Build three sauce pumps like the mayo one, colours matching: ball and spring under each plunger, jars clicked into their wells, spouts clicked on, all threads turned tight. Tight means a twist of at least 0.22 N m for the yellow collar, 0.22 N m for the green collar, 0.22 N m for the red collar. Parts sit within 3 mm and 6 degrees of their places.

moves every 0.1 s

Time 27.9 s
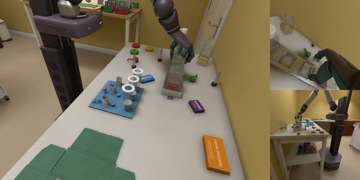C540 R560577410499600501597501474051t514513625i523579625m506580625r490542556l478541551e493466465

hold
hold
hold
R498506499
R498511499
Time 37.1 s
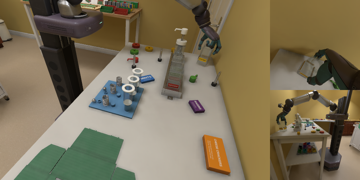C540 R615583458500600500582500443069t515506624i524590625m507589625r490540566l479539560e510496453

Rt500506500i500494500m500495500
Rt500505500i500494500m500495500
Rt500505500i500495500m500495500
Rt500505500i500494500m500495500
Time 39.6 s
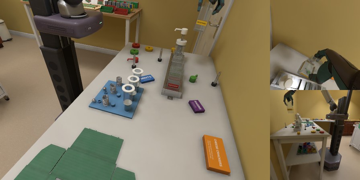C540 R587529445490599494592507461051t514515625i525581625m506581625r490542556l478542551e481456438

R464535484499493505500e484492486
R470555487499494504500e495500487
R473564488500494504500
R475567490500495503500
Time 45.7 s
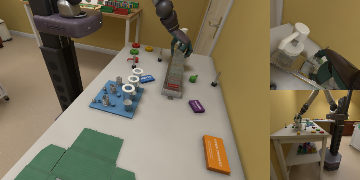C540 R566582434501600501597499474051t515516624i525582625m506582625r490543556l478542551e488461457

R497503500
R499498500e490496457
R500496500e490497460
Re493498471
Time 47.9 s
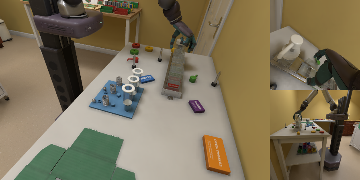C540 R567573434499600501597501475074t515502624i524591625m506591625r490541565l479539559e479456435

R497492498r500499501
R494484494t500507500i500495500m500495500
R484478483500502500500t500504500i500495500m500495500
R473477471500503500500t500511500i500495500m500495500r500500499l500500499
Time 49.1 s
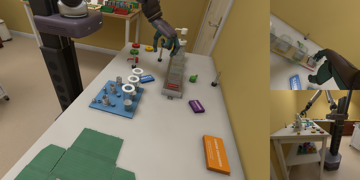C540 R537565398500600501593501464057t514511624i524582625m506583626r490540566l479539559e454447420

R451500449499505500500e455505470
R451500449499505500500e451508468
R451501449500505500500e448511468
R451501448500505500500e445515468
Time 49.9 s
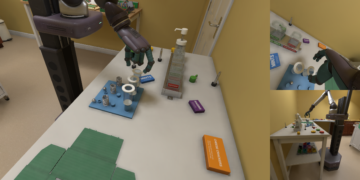C540 R510566367501600501589500454057t514511624i524582625m506583626r490540566l479539559e422455400

R488517488e501507491
R495515495
R498509499
hold
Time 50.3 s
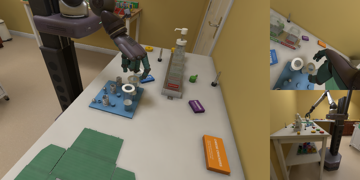C540 R507571364500600501588500453057t514511624i524582625m506583626r490540566l479539559e423457398

hold
hold
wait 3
R500500502
hold
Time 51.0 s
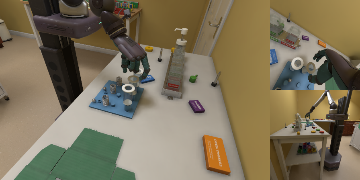C540 R507571364500600500588500453057t514511624i524582625m506583626r490540566l479539559e424457398

hold
hold
hold
R500505501
R500512501499500500500
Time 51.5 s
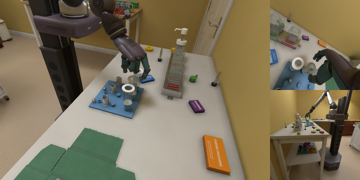C540 R507572364500600500588500453057t514511624i524582625m506583626r490540566l479539559e425457398

R500520501
R500524501
R500521501
R499514500
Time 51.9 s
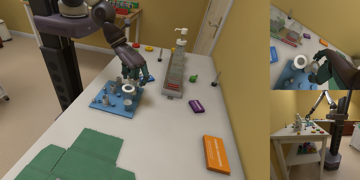C540 R507580364500600500588500453057t514511624i524582625m506583626r490540566l479539559e436456399

R499507500
hold
hold
hold
hold
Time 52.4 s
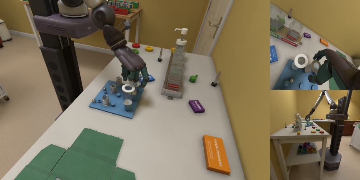C540 R507581364500600500588500453057t514511624i524582625m506583626r490540566l479539559e439456400

Rt501506501i500495500m500495500
hold
Rt500505500i500495500m500495500
Rt500504500i500495500m500495500
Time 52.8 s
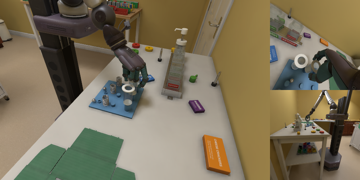C540 R507581364500600500588500453046t515517625i524577626m506577626r490540566l479539559e439456400

Rt500504500i500495500m500495500
Rt500504500i500495500m500494500
Rt500504500i500495500m500494500
Rt500505500i500495500m500494500
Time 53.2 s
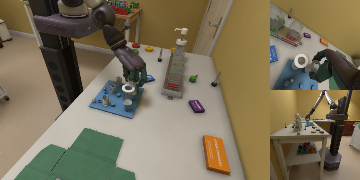C540 R507581364500600500588500453034t515521625i524571626m506570626r490540566l479539559e439456400

Rt500505500i500495500m500494500
Rt500505500i500495500m500494500
Rt500500499i500494500m500499500
Ri500494500m500500499
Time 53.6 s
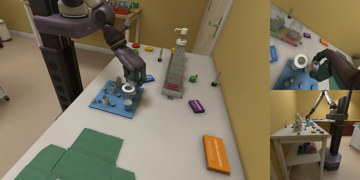C540 R507581364500600500588500453029t515523625i524565626m506568626r490540566l479539559e439456400

Rt500505499i500499499m500496498
Rt500511498i499499499m500494498r500500498l500500499
Rt501512499i499498499r500500497l500500497
Ri499496499
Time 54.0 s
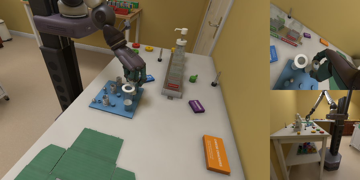C540 R507581364500600500588500453027t515525624i524566626m506567626r490540564l479539557e439456400

Rt500509499m500493498r500500497l501500497
Rr500500497
Rl501501498
Rr500500497l500500498
hold
Rr500501497l500500498
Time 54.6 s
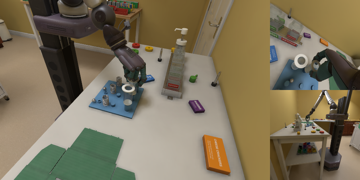C540 R507581364500600500588500453027t515525625i524566625m507567626r490540560l479539554e439456400

R499498501
R499491501t500507498m499494498l500501499
R499482501i500496499r499501499l500501500
R500467502t500506498i500497499m500495498r499501500l500501500
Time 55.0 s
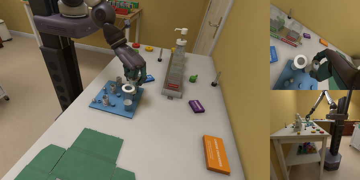C540 R507579364500600500588500453027t515525624i524566625m506567626r490541558l479540552e436456400

R502455502t500505499l500501501
R508444504m500495499r500500501l500500501
R515439507i500498500r500500502l500500502
R525440512e479494510
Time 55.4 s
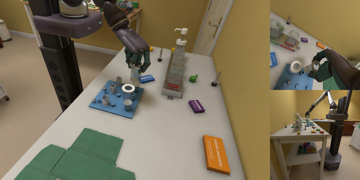C540 R509566364500600499588499453027t515524624i524565625m506567626r490541559l478541553e420455400

R533446517l501500501
R545460522
R554474525
R561483528
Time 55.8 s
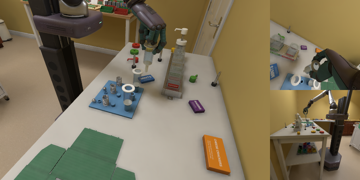C540 R522549371500600500588500453027t515524624i524566626m506567626r490542560l479541554e423452403

R563488529
R563489529e549504499
R562492529
R553502525
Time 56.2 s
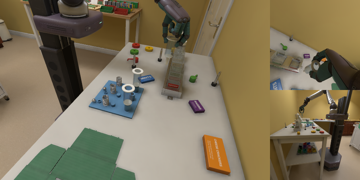C540 R542545381500600500588500453027t515524624i524566626m506567626r490542560l479541554e439453404

R542513520
R526523513
R513528507
R504525503500499500500
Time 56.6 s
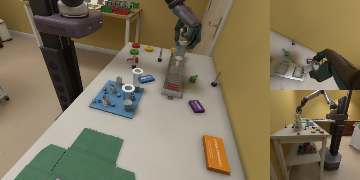C540 R553550386500600500588500453027t515524624i524566626m506567626r490542560l479541554e450456404

R500519501
hold
hold
hold
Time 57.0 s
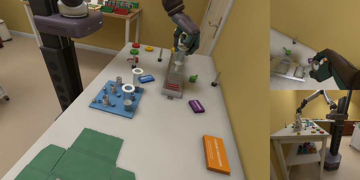C540 R554556387500600500589500454027t515524624i524566626m506567626r490542560l479541554e453457403

R499500501
hold
hold
R499501500499500497500t501509499i499496499m500493498
R499504501498500495500t501513498i499494498m500492497r500501498l500500499
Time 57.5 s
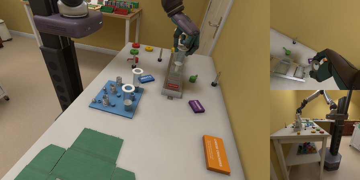C540 R554557386501600499589499454027t515524624i524565626m506566626r490542560l479541554e453457404

R499508501r500501497l500501498
R499513502t501513497
R499520501r500501498l500501498e512505500
R499526501e516507500
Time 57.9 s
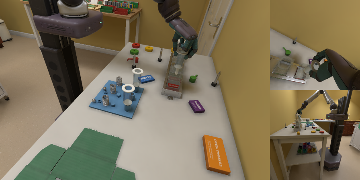C540 R554561387504600498589496454026t516525624i524565625m506566626r490543557l478542552e456456406

R499528500e518508501
R499526501e519507502
R499520501
R499514501
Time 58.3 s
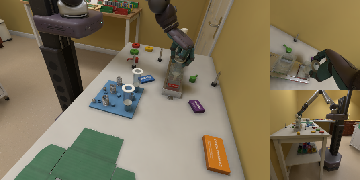C540 R554570387504600498589496454026t516525624i524565625m506566626r490543557l478542552e461459406

hold
R498503500
hold
hold
hold
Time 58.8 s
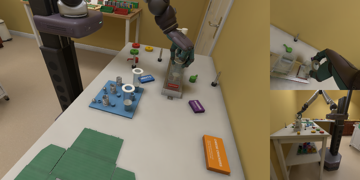C540 R554570387504600498589495454026t516525624i524565625m506567626r490543557l478542552e462459407

Rt500509498i499495499m500493498r500500499
R499501500t500503500i500498500m500498500
Rt500499500i500501500m500501500r500500501
Rt500497500i500503500m500504500r500500501
R498501500t500495500i500505500m500505500
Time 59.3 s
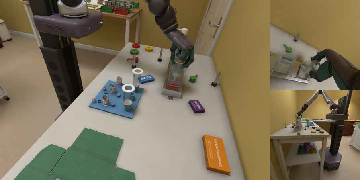C540 R554570387504600498589495454028t516524624i524567625m506568625r490543557l478542551e462459407

hold
Rt500495500m500503500
Rt500494500m500503500
Rt500493501
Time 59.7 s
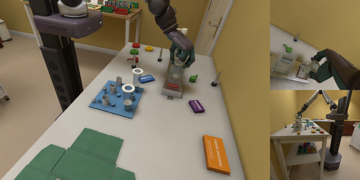C540 R554571387504600498589496454035t516521624i524571626m506571625r490543557l478542551e462459407

Rm500503501
Rt500500501
Rt500502500
hold
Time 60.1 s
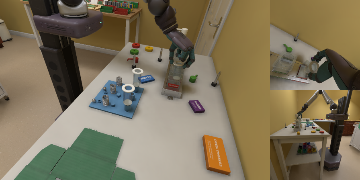C540 R554571387504600498589496454039t516517625i524571626m506572625r490543557l478542551e462459407

R499501500t499490500i500513500m500517501r500498503l501498502
R499503500t499487499m500519500r500499504l500499502
Rt499490499m500514499r500500504l501498505
Rt500498499m500501499r500500504
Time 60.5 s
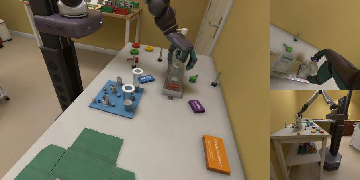C540 R554571387504600498589496454064t515507624i524583626m506589625r490542561l478540554e463459407

R499500501t500502500i499501500m500496500r500500503l500499503
Rl500500502
Rr500500502l500500502
R499500500m500499500
R499498500r500499501l500500502
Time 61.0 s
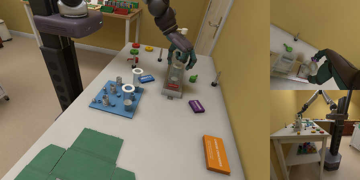C540 R554572387504600498589496454060t515509624i523584626m506585625r490542565l478539558e463459407

R497491499r500499501
R493483496
R479480487l501500500
R463482476
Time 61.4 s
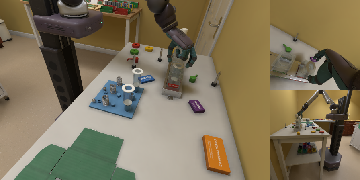C540 R553569386504600498589496454060t515509624i523584626m506585625r490541566l478539560e459458407

R450489467501500501500
R442494461e445501479
R439498460501500501500e440506475
R438500459501500502500e436511475
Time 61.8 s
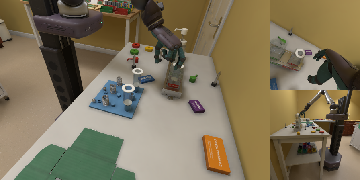C540 R535565373503600499589497454060t515509624i523584626m506585625r490541566l479539559e443456401

R438500459e433516476
R438500459e431521478
R438499460500500501500e430524482
R440500461500500501500e434526486
